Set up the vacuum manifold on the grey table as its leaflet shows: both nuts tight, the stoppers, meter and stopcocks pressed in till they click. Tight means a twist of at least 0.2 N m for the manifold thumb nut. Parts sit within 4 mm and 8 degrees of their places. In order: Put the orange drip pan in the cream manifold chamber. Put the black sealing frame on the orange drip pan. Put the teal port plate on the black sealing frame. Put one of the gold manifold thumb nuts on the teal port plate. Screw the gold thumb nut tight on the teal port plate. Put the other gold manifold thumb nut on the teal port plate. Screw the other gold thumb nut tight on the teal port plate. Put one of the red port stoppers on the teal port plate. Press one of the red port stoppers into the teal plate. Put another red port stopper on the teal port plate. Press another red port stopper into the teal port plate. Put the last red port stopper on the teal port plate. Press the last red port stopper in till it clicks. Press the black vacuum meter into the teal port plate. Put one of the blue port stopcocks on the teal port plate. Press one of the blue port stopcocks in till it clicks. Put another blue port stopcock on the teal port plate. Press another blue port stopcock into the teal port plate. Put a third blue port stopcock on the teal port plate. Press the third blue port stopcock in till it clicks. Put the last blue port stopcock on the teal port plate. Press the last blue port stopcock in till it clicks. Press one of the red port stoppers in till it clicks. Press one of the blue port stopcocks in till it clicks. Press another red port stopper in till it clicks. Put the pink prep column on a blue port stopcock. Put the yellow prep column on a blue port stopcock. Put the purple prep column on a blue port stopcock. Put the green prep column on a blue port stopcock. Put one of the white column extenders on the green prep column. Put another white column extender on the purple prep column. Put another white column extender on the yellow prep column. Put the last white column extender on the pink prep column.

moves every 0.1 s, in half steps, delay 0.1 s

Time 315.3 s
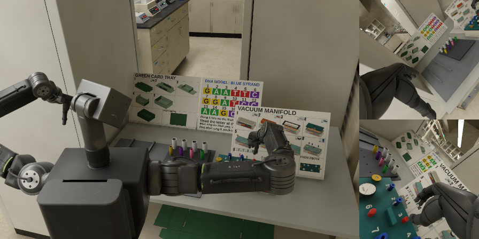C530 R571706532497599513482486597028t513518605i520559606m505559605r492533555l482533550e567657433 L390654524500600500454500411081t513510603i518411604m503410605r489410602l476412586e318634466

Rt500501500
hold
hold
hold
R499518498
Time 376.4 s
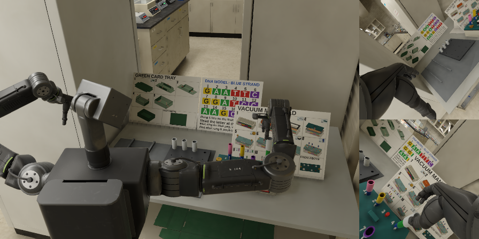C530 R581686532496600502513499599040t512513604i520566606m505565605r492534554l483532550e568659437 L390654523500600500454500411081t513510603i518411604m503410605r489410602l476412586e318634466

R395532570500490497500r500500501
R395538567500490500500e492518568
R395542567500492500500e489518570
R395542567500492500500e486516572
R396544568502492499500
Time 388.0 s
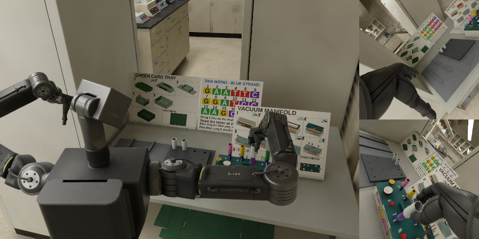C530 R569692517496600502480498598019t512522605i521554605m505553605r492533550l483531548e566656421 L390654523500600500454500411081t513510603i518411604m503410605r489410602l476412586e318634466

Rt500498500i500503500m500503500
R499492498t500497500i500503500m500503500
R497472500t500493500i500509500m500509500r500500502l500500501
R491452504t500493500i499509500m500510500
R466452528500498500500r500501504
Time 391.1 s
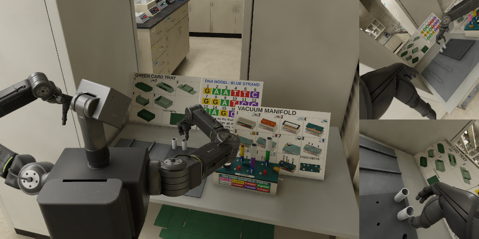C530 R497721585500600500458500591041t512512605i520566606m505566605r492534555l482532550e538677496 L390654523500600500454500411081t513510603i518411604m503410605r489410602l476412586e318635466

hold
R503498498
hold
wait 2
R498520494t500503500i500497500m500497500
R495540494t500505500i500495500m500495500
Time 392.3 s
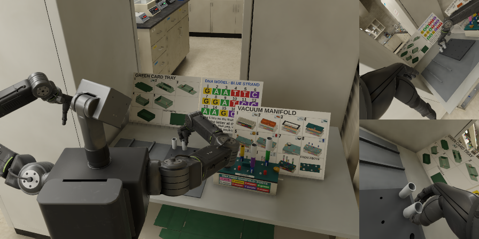C530 R497729585500600500458500591025t512520605i520557606m505558605r492534555l482532550e537681495 L390654524500600500454500411081t513510603i518411604m503410605r489410602l476412586e318635466

Rt500505500i500494500m500495500
Rt500500499i500499500m500495500
Rm500497500
Rt501507498i500496499m500498499
Rt501513497i499493498m500497498r500500498l501500498
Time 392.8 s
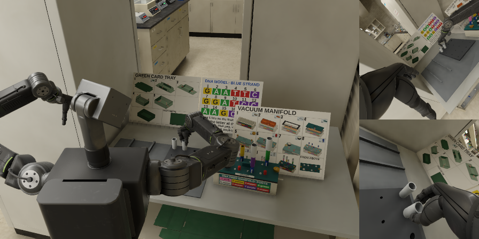C530 R497729585500600500458500591021t512520604i520554606m505553606r492534555l482532550e537681495 L390654523500600500454500411081t513510603i518411604m503410605r489410602l476412586e318635466

Rt501510499i499495499m500498499
Rm500497499r500500498l502499499
Ri499495499
Rt501509498
Rl501499500
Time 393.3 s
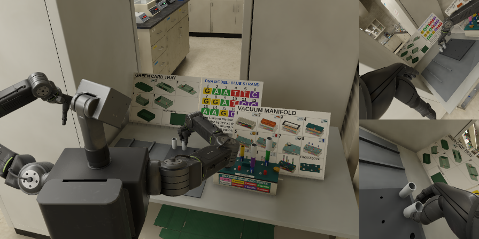C530 R497729585500600500458500591018t512523605i520554606m505554605r492533553l484532549e537681495 L390654523500600500454500411081t513510603i518411604m503410605r489410602l476412586e318635466

hold
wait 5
R500482497
R500462497
R502442496
R508430491501502502500
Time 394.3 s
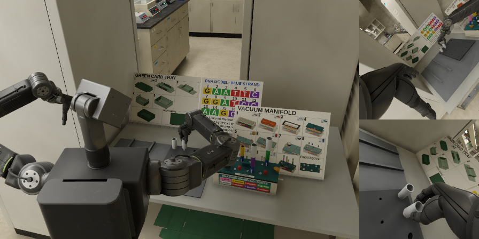C530 R497726585500600500458500591018t513523605i520554606m505554606r492533553l484531549e538680495 L390654524500600500454500411081t513510603i518411604m503410605r489410602l476412586e318635466

R528416477500506500500
R548406460500508500500e546456469
R569404445500512500500
R582412435500514500500
R590424429500516500500
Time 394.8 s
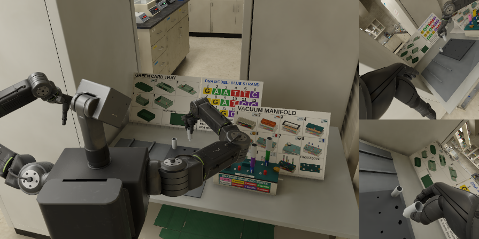C530 R506707578500600501464499593018t513523605i520554606m505554606r492533553l484531549e546672490 L390654523500600500454500411081t513510603i518411604m503410605r489410602l476412586e318635466

R593432424498516501500
R596438422498516501500
R599440422498518501500
R599444422497518500500
R601448421497518500500
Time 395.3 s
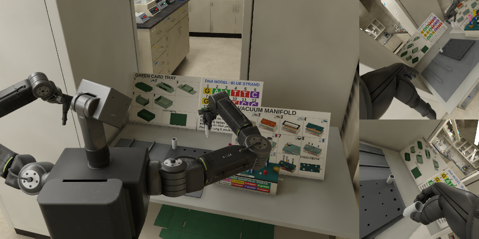C530 R525693563500600501475498597018t513523605i520554606m505554606r492533553l484531549e559666472 L390654523500600500454500411081t513510603i518411604m503410605r489410602l476412586e318635466

R600452420497518500500
R601454418500518500500
R603460417500518500500
R600470420499518498500
R585494433497516500500
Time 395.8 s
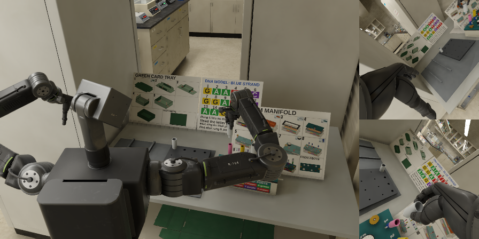C530 R550682544500600501491499600018t513523605i520554606m505554606r492533553l484531549e566662452 L390654523500600500454500411081t513510603i518411604m503410605r489410602l476412586e318635466

R562518449497512500500
R534524472
hold
R502502496
hold
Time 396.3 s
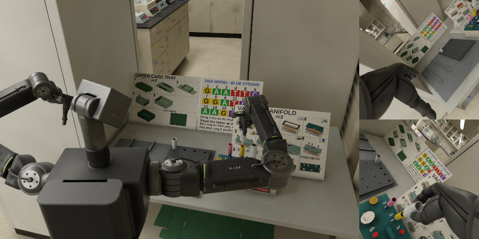C530 R561685536500600500497500600018t513523605i520554606m505554606r492533553l484531549e567660440 L390654523500600500454500411081t513510603i518411604m503410605r489410602l476412586e318635466

hold
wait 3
R496498498
hold
hold
hold
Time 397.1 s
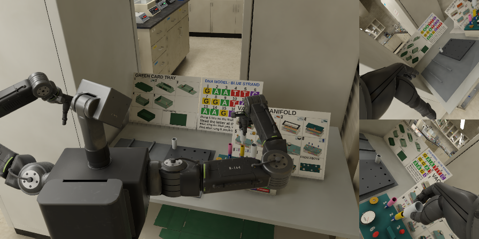C530 R561685535500600500497500600018t513523605i520554606m505554606r492533553l484531549e568660440 L390654523500600500454500411081t513510603i518411604m503410605r489410602l476412586e318635466

R500506503501500502500
R502514506502500503500
R502516506
R501514502
R499510498
R498508497
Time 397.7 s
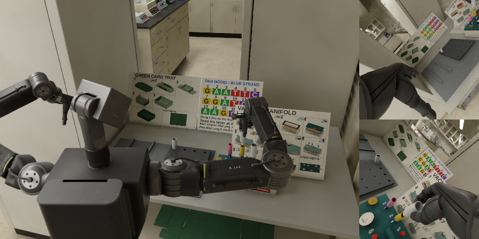C530 R561687537498600501497499600018t513523605i520554606m505554606r492533553l484531549e567660440 L390654523500600500454500411081t513510603i518411604m503410605r489410602l476412586e318635466

R499508498
R499508498
R499506498
R499506498
hold
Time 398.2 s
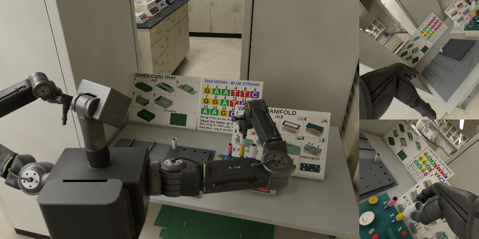C530 R561689537498600501497499600018t513523605i520554606m505554606r492533553l484531549e568660440 L390654523500600500454500411081t513510603i518411604m503410605r489410602l476412586e318635466

hold
hold
R498502497
R498506497
R499510498
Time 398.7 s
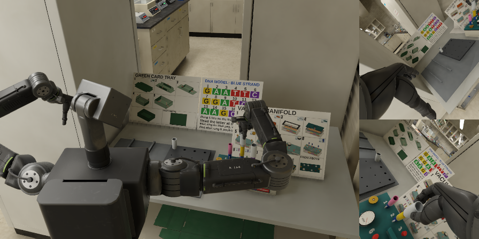C530 R561691537498600501497499600018t513523605i520554606m505554606r492533553l484531549e568660440 L390654523500600500454500411081t513510603i518411604m503410605r489410602l476412586e318635466

R499508498
R499506498
hold
hold
hold
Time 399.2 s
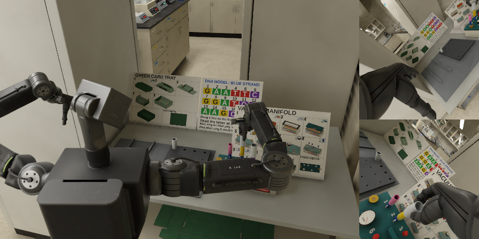C530 R561692537498600501497499600018t513523605i520554606m505554606r492533553l484531549e568660439 L390654523500600500454500411081t513510603i518411604m503410605r489410602l476412586e318635466

R499500498t501507498i499496499m500497499l500499501
R499502498t500502500i500499500m500499500l500499500
R499500498t500499500i500501500m500501500l500501500
R498498497t500499500i500501500m500502500l500501500
R499496498t500498500i500502500m500502500
R499492498t500498500i500503500m500503500
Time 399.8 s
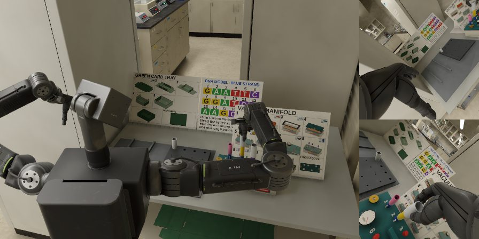C530 R561692537498600501497499600022t512521605i520555606m505555606r492533553l483531549e568660439 L390654523500600500454500411081t513510603i518411604m503410605r489410602l476412586e318635466

R497472500t500495500i500507500m500505500
R488452504t500491499i500511499m500510499r500500501l500501500
R461454524t500493500i500508499m500508500r500500502
R427474546500498500500
R404502563m500502500l500501501e491512579
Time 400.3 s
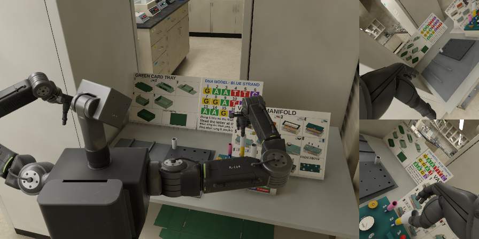C530 R559686538498600501497499600039t512513604i520565606m505564605r492533554l483532549e567661442 L390654523500600500454500411081t513510603i518411604m503410605r489410602l476412586e318634466

R396520568e486512582
R394532568502498499500e483510585
R395538567
R397540566502498499500
R398542564500498500500
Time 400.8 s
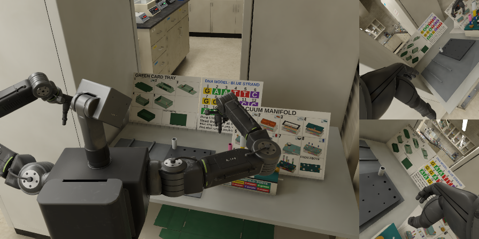C530 R534691555499600501496499600042t512512605i520566605m506566605r492533555l483533550e564663461 L390654523500600500454500411081t513510603i518411604m503410605r489410602l476412586e318634466

R398546564
R400546566500498500500
R400548566
R400550566502498499500
R400550563502498499500
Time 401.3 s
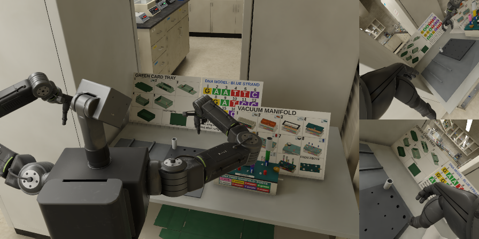C530 R512702570499600500494500600042t512512605i520566605m506566605r492533555l483533550e554668481 L390654524500600500454500411081t513510603i518411604m503410605r489410602l476412586e318634466

R400550563
R403552564502498499500e419520572
R406556561
R425560550
R446560535
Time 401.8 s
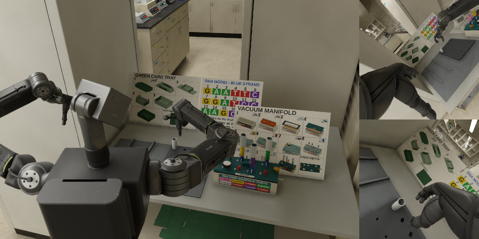C530 R490713585500600500493500600042t512512605i520566605m506566605r492533555l483533550e537674498 L390654524500600500454500411081t513510603i518411604m503410605r489410602l476412586e318634466

R470544517
R489522505501500502500
hold
hold
hold
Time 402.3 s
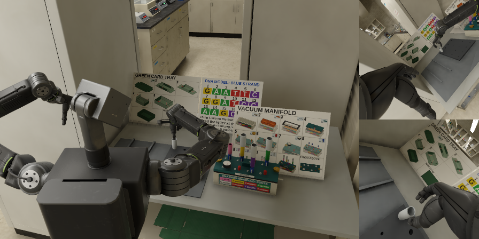C530 R484721589500600500493500600042t512512605i520566605m506566605r492533555l483533550e529677502 L390654523500600500454500411081t513510603i518411604m503410605r489410602l476412586e318635466

R502498499
hold
R503498498
R503498498
hold
R502498499
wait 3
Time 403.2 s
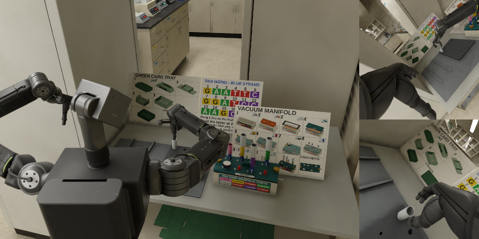C530 R485721589500600500493500600042t512512605i520566605m506566605r492533555l483533550e529677502 L390654523500600500454500411081t513510603i518411604m503410605r489410602l476412586e318635466

R500520497t500506500i500495500m500495500
R499540496
R499548496t500506500i500495500m500495500
R499540496t500506500i500495500m500495500
R500524497t500505500i500495500m500495500
Rt500506500i500495500m500495500
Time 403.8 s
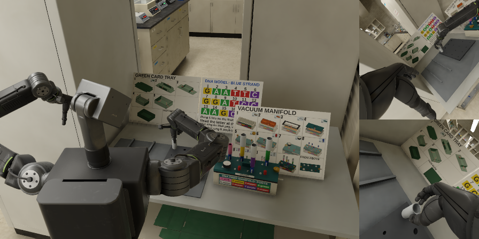C530 R484728589500600500492500600029t512519605i520560605m505560605r492533555l483533550e528681502 L390654524500600500454500411081t513510603i518411604m503410605r489410602l476412586e318635466

Rt500506500i500495500m500495500
Rt500505499i500495500m500495500
Rt500503499i500499500m500499500
Rt501507498i499498499m500498499
Rt501512497i499496499m500496498r500500498l500500498
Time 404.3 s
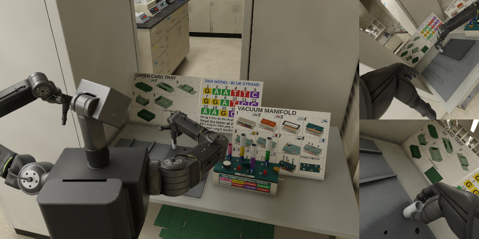C530 R484729589500600500493500600020t512523605i520555606m506555606r492533555l483533550e528682501 L390654523500600500454500411081t513510603i518411604m503410605r489410602l476412586e318635466

Rt501514496i499494498m499494497
Rr500500497
Ri499493498l501500498
Rm500494498r500500498
Rr500500498l501499500
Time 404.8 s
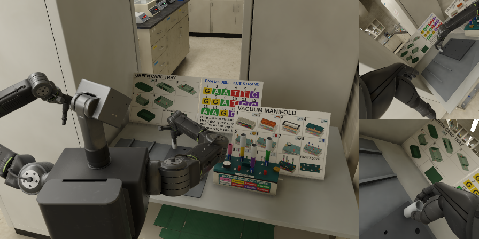C530 R484729589500600500493500600018t512525604i520555605m505555605r492533552l483533547e528682501 L390654523500600500454500411081t513510603i518411604m503410605r489410602l476412586e318635466

hold
hold
Rl501499501
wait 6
R500482497
R500466497
R507452492
R517446485e521472495
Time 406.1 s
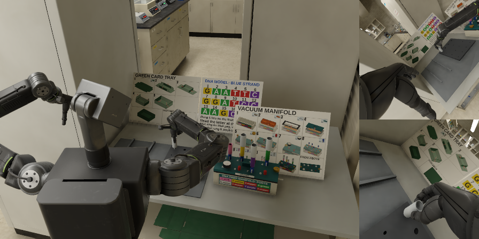C530 R484728589500600500492500600018t512525604i520555605m505555605r492533551l484531548e529681501 L390654524500600500454500411081t513510603i518411604m503410605r489410602l476412586e318635466

R539440469
R563436451
R583432437500502500500
R590434429
R593436427
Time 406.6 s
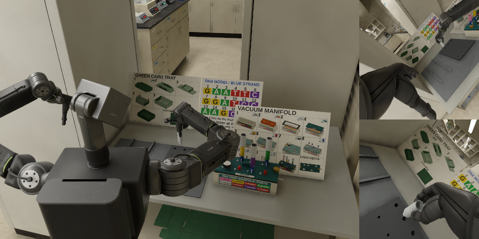C530 R494714581500600501493499600018t512525604i520555605m505555605r492533551l484531548e540675495 L390654524500600500454500411081t513510603i518411604m503410605r489410602l476412586e318635466

R593438427
R593438427497502500500
R593440427
R593442427e553468417
R593442427500502500500
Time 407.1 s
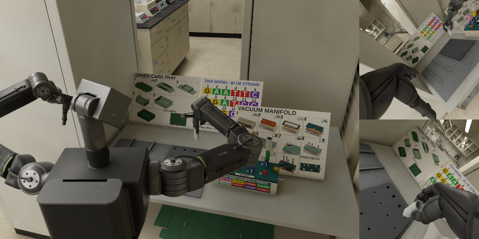C530 R515700565500600501495499600018t512525604i520555605m505555605r492533551l484531548e556669478 L390654523500600500454500411081t513510603i518411604m503410605r489410602l476412586e318635466

R594442426
R594442426
R594444426498502501500
R593450427
R580468436497502500500
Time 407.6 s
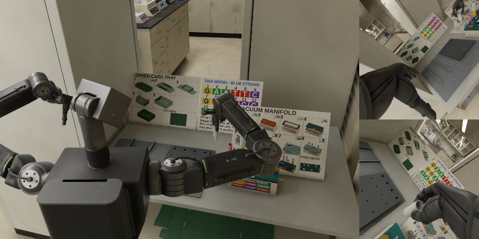C530 R536688549500600501496499600018t512525604i520555605m505555605r492533551l484531548e565663458 L390654523500600500454500411081t513510603i518411604m503410605r489410602l476412586e318634466

R561490451499502498500
R536500471
hold
hold
hold
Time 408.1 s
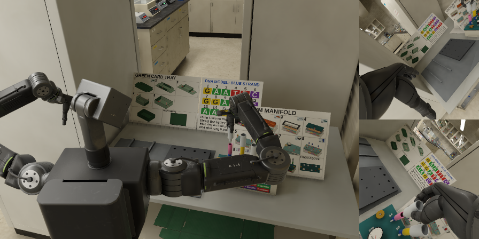C530 R548684540500600501497499600018t512525604i520555605m505555605r492533551l484531548e567661446 L390654523500600500454500411081t513510603i518411604m503410605r489410602l476412586e318634466

hold
hold
hold
R498500497
hold
hold
R498498497
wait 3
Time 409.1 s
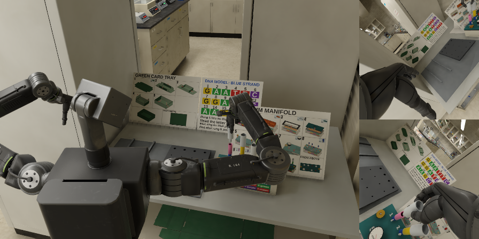C530 R548685540500600500497500600018t512525604i520555605m505555605r492533551l484531548e567661446 L390654523500600500454500411081t513510603i518411604m503410605r489410602l476412586e318634466

R500510500506500501500
R502522499510500503500
R502522499510500503500
R500516497
R499510498
R499508498
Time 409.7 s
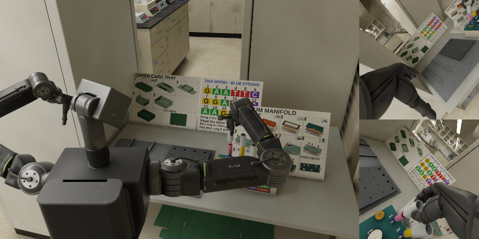C530 R548688540499600505497495600018t512525604i520555605m505555605r492533551l484531548e567661443 L390654523500600500454500411081t513510603i518411604m503410605r489410602l476412586e318634466

R499506498
R500506497
hold
hold
hold
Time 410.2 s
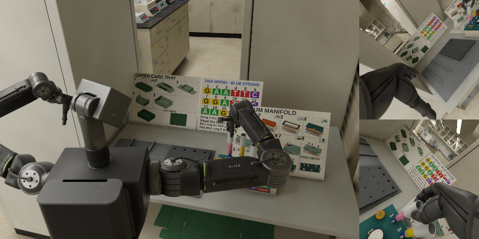C530 R548690540499600505497495600018t512525604i520555605m505555605r492533551l484531548e567661442 L390654523500600500454500411081t513510603i518411604m503410605r489410602l476412586e318634466

R499502498
R497506500
R499510498
R499510498
hold
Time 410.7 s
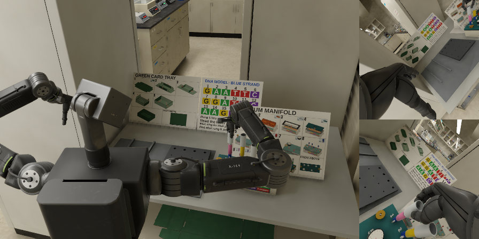C530 R548691540499600505497495600018t512525604i520555605m505555605r492533551l484531548e567661442 L390654523500600500454500411081t513510603i518411604m503410605r489410602l476412586e318634466

R498502497
hold
hold
hold
R499502498t500506498i499497499m500497499l500500501
Rt501500500i500499500m500499500l500500501
